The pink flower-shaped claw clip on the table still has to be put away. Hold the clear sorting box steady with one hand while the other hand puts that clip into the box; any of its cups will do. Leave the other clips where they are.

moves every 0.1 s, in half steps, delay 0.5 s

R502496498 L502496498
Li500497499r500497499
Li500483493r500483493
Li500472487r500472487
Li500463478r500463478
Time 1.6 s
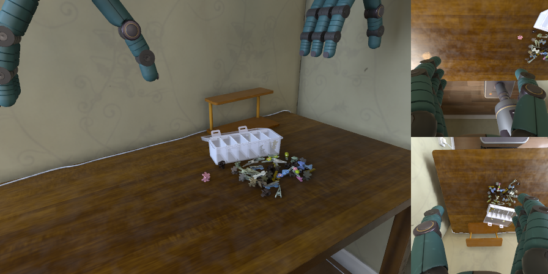C523 R598516435500600500412500452202t500381732i537616735m500616735r463616735e656379351 L450520365501600499587500549202t500620732i537383734m500383734r463383734e506389279

R502498498
Li500480485r500480485
hold
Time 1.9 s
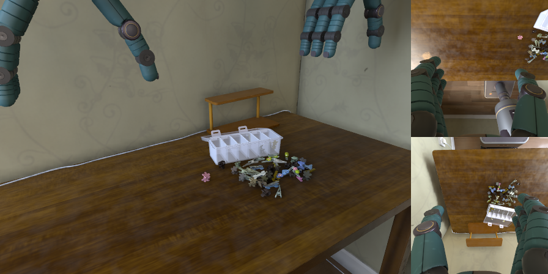C523 R598516435500600500412500452202t500381732i537616735m500616735r463616735e656379351 L450520365501600499587500549202t500620732i537381734m500383734r463381734e506389279

hold
Lt500499500m500501500
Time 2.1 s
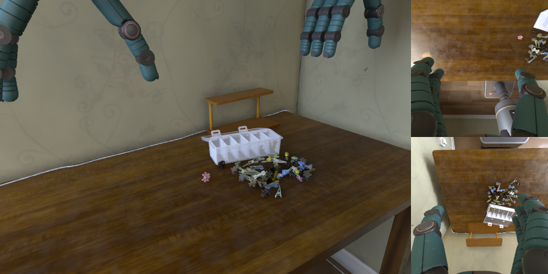C523 R598516435500600500412500452202t500381732i537616735m500616735r463616735e656379351 L450520365501600499587500549202t500620732i537355722m500383734r463355722e506389279

R500498500500504500500t500506500i500494500m500494500r500494500 L504500500500502500500t500494500m500506500
R496502502500510500500t500511500i500489500m500489500r500489500 L508504505500504500500t500488500m500512500
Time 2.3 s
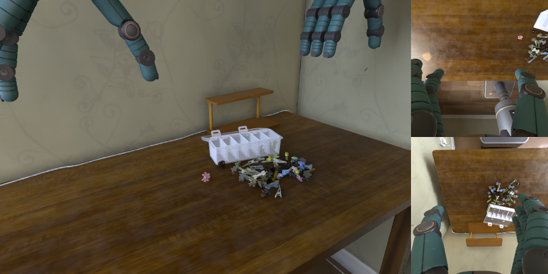C523 R598516435500600500412500452202t500381732i537616735m500616735r463616735e656379351 L450520365501600499587500549202t500620732i537343713m500383734r463343713e506389279

R494508506500518502500t500511500i500489500m500489500r500489500 L511510509500508500500t500489500m500512500
R489512509500524502500t500509499i500489499m500489499r500489499 L517514513500510500500t500491500m500511500
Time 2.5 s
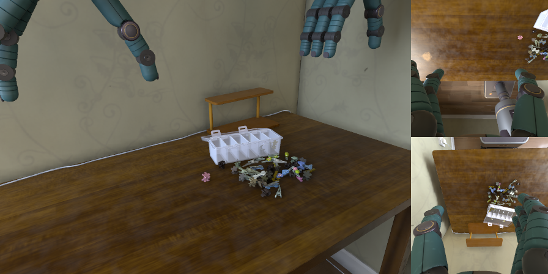C523 R598516435500600500412500452202t500381732i537616735m500616735r463616735e656379351 L450520366501600499587500549202t500620732i537336707m500383734r463336707e506389279

R487516511500532502500t500507499i500489499m500489499r500489499 L521520518500514500500t500493500m500511500
R483518513500536500500t500506500i500489500m500489500r500489500 L524524522500516500500t500494500m500511500
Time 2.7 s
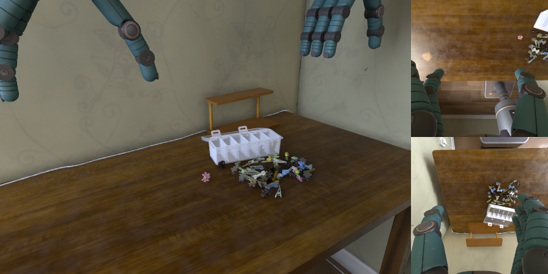C523 R598516435500600500412500452202t500381732i537616735m500616735r463616735e656379351 L450520366501600499587500549202t500619732i537335706m500384735r463335706e506389279

R485520513500538500500t500507500i500488500m500488500r500488500 L524526522500516500500t500494500m500511500
R483520513500538502500t500508500i500487500m500487500r500487500 L524524522502516500500t500493499m500511500
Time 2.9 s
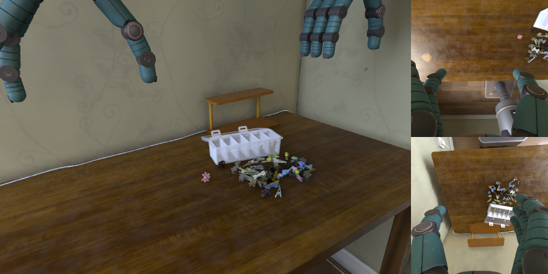C523 R597516435500600500410500457190t500389733i537607735m500607735r463607735e655379351 L451521366501600499588500547190t500611732i537335706m500393735r463335706e506389279

R485520513500540502500t500508500i500488500m500488500r500488500 L524524522502518500500t500492499m500511500
R483520513500540502500t500509499i500488500m500488500r500488500 L524524522502518502500t500492499m500511500
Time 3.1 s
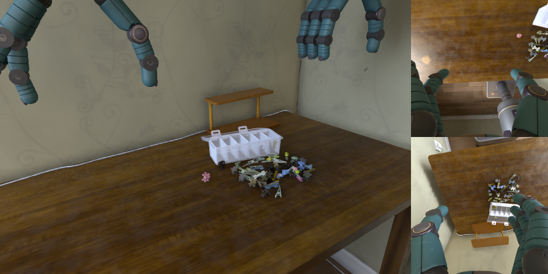C523 R595519437499600500405499469175t500395732i537599734m500599734r463599734e652381353 L453524369501600499591499542175t500605733i537335706m500401735r463335706e506391281

R483520515500538502500t500509499i500488500m500487500r500487500 L524526522500516502500t500491500m500512500
R485520515500538502500t500510500i500488500m500488500r500488500 L526526522500516500500t500491500m500512500
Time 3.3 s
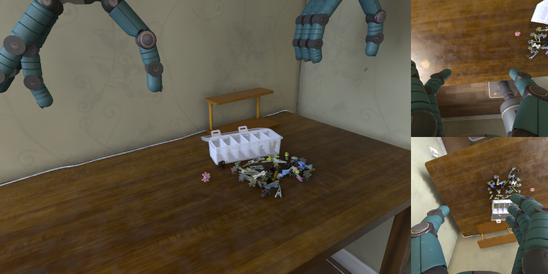C523 R594521438499600500402499479168t500398732i537594734m500594734r463594734e651382354 L455526370501600499593499537167t500602733i537335706m500407735r463335706e506391282

R485520513500538502500t500510500i500488500m500488500r500488500 L526526524502516500500t500491500m500512500
R485520513500538502500t500512500i500488500m500488500r500488500 L524524522502518500500t500491500m500512500
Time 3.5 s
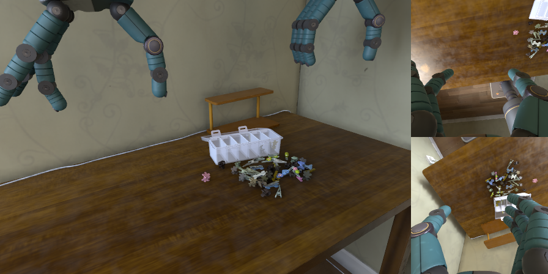C523 R592524440498600499400498498151t500404732i537583734m500583734r463583734e647384356 L457530374501600499595499530153t500596732i537335706m500415735r463335706e505393285

R483520511500538502500t500512500i500488500m500488500r500488500 L524524522502518500500t500490500m500512500
R483520513500540502500t500512500i500488500m500488500r500488500 L524526522502516500500t500490500m500512500
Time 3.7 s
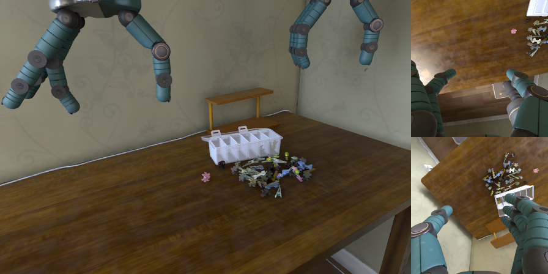C523 R590526442498600499401498513138t500409732i537576734m500576734r463576734e644386358 L460533376500600499597500524141t500592732i537335706m500422735r463335706e506395287

R483520515500540502500t500511500i500488500m500488500r500488500 L522526522500516500500t500489500m500512500
R485522515500538502500t500511500i500488500m500488500r500488500 L524526522500516500500t500490500m500512497
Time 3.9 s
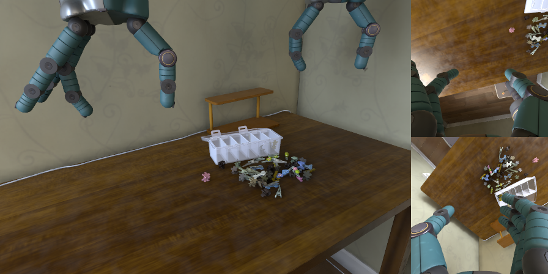C523 R588528443497600499403498524129t500413732i537571734m500570734r463570734e642387358 L462535378500600499598500519132t500588732i537336706m500428735r463336706e506396288

R485522515500538502500t500512500i500488500m500488500r500488500 L524526522502518500500t500490500m500512490
R483520511498538502500t500512500i500488500m500488500r500488500 L524526522502516500500t500489500m500511484
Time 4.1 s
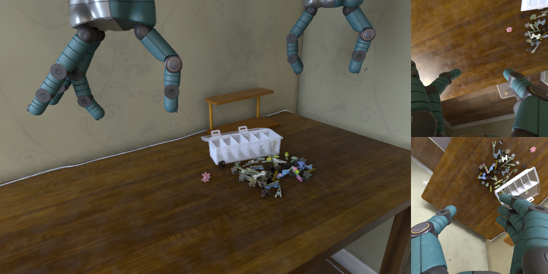C523 R586531445497600499409497541111t500421732i537562734m500561734r463561734e638390360 L465539381500600499599500511117t500582732i537336706m500437735r463336706e506398291

R485520513500538502500t500512500i500488500m500488500r500488500 L523526520502516500500t500488500m500512480
R483522513500538502500t500512500i500488500m500488500r500488500 L522526522500516500500t500488500m500511486
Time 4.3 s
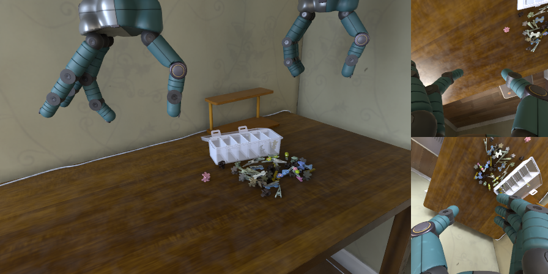C523 R584534446496600499416497554098t500428732i537554734m500554734r463554734e635392361 L467542384500600499600500505103t500576732i537336706m500444735r463336706e506400294

R485522513498540500500t500512500i500488500m500488500r500488500 L522526522500518500500t500488500m500503493
R485520513498540500500t500512500i500488500m500488500r500488500 L524528522502518500500t500488493m500502498
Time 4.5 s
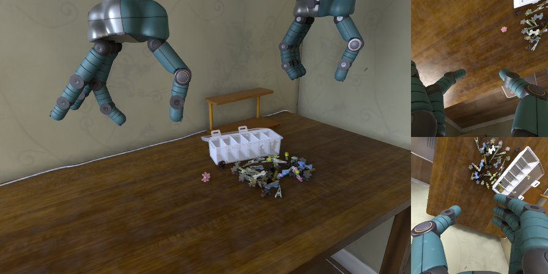C523 R583536448495600499422497563088t500433732i537549735m500549735r463549735e634393362 L469545386500600499600500500093t500571732i537336706m500450733r463336706e506401295

R485522513500540502500t500512500i500495500m500495500r500495500 L522528522502516500500t500488485m500503499
R485522511500538502500t500512500i500495500m500495500r500495500 L525528520502516500500t500489481
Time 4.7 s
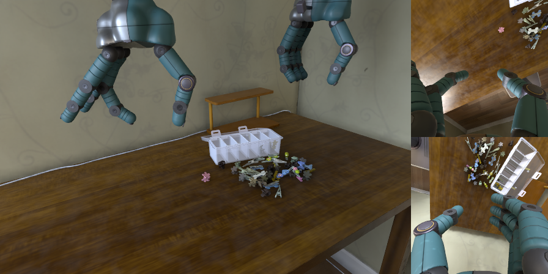C523 R580539450495600498435498576070t500441732i537540734m500540735r463539735e630397364 L472549389500600500600500492074t500563732i537336706m500461718r463336706e506404298

R485522511498538502500t500512500i500497500 L524526522502516500500t500489482
R485522513498538502500t500512500 L522526522502516500500t500490489
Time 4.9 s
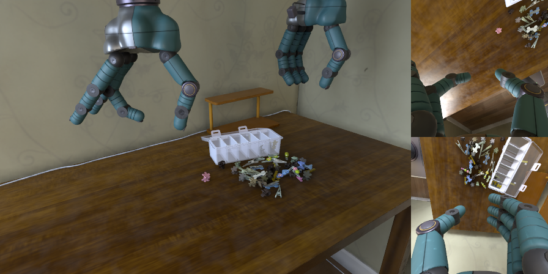C523 R579541451494600498443498582059t500446732i537534735m500534735r463534735e628398364 L474551390501600499599499487064t500558732i537336706m500466712r463336706e506405299

R485522513498540502500t500508500i500499500r500499500e465536511 L520528522500516502500t500497502i500501501m500504499r500501501e496536524
R483522511498540502500t500505498i500496499m500496499r500496499e465536509 L523528520500518502500t500499506i500505504m500511496r500505504e496536524
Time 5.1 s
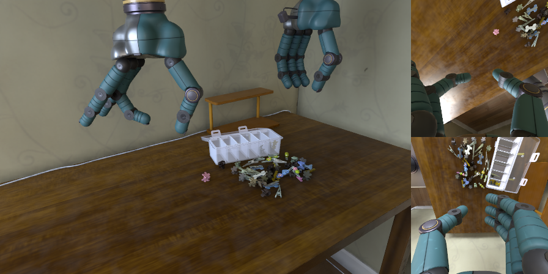C523 R577544453494600498460500592043t500455732i537527735m500526735r463526735e624402366 L476555393501600499598499479053t500548726i537336706m500467711r463336706e506408303

R485522511498540500500t500502500i500499500m500499500r500499500e471538512 L525528520502518500500t500504502i500501500m500499500r500501500e500536526
R487524513498538500500t500503500m500499500r500499500e475538512 L523528520502516500500t500500496i500499499m500496501r500499499e502534524
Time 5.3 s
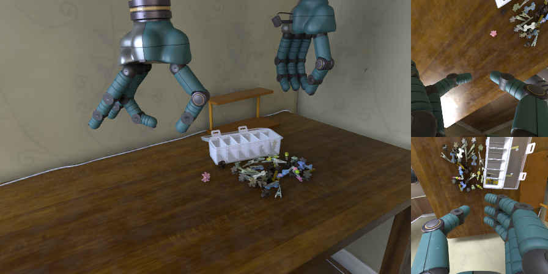C523 R575547454493600497473501596034t500462732i537525735m500525735r463525735e622404367 L479558396501600500596499473043t500540713i537336706m500469711r463336706e506411305

R487524511498538502500t500510497i500496499m500496499r500496499 L523528520502516500500t500496495m500495502
R487522511498538502500t500501500i500501500m500501500r500501500 L521528520502516500500t500496497m500498501
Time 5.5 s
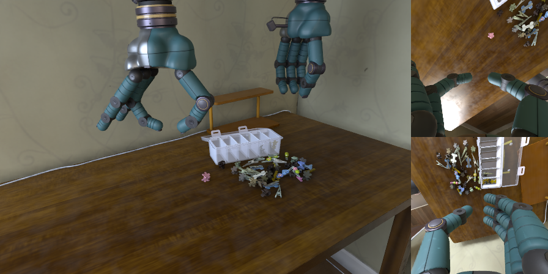C523 R574549455493600497484502599028t500467732i537524735m500524735r463524735e620406367 L480561398501600500595499469038t500536708i537336706m500469710r463336706e506412306

R487524511498540500500t500501500i500499500m500501500r500501500 L521530520502518500500
R485524511498540500500t500498502i500503501m500503501r500503501 L521530520502518500500
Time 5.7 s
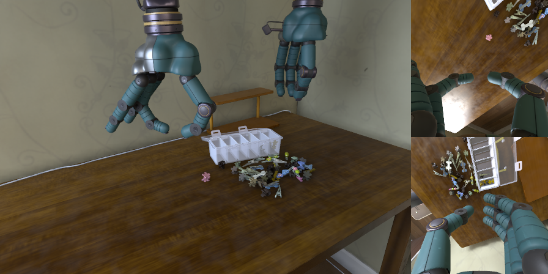C523 R572551457492600497499503600024t500470731i537522734m500522734r463522734e617409368 L482564400500600499593500463033t500536713i537339709m500475708r463339709e506415308

R485524509498540500500t500500501 L521530520500516500500
R489524511498540502500 L521530520502516500500
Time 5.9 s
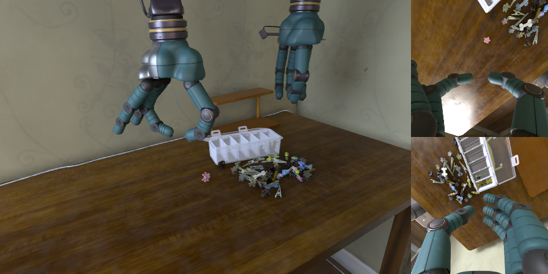C523 R570555459491600497517505598020t500473731i537522734m500522734r463522734e613414369 L485568403500600500590500456038t500536709i537336707m500470710r463336707e506419311

R489524511498538502500 L523530518502516500500
R491526511498538500500 L521530518502516502500
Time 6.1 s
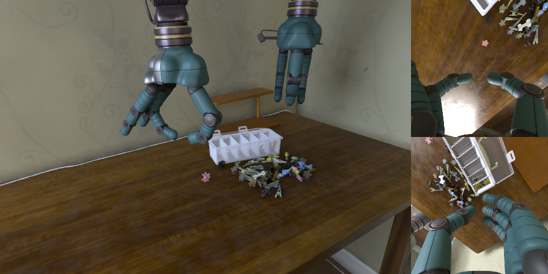C523 R569557460491600496527506596018t500475730i537521734m500521734r463521734e612415370 L487571405500600500587500452036t500534708i537336707m500470710r463336707e506420312

R487526507498540500500 L519532517502516502500
R487526507498540502500 L519532515502518500500
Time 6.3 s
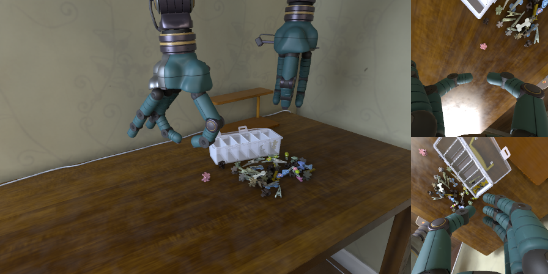C523 R567561461491599496545508589021t500474732i537523735m500523735r463523735e609420371 L489575407500600500583499445036t500534708i537336707m500470710r463336707e507425316

R489526507498538502500 L517534515502518500500
R493526508496538500500 L515532515502516500500
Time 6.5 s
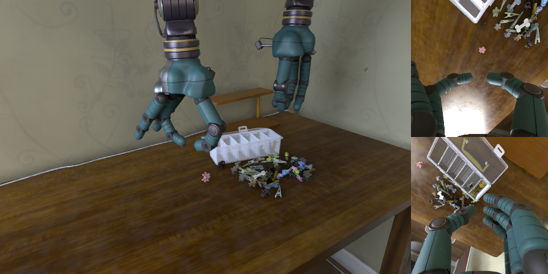C523 R566564463490599496557509582021t500474732i537523735m500523735r463523735e607424372 L491579409501600500580499439036t500534708i537336707m500470710r463336707e507428318

R494528506496538500500 L517536513500516500500
R494528504496538502500 L513534511502516502500
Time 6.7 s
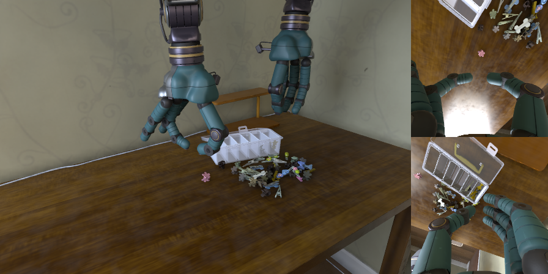C523 R564567464489599496569510572021t500474732i537523735m500523735r463523735e606427373 L493583412500600500576500435036t500534708i537336707m500470710r463336707e508431320

R496524502498534502500 L512532507502514502500
R498520500498528500500 L508524505502512500500
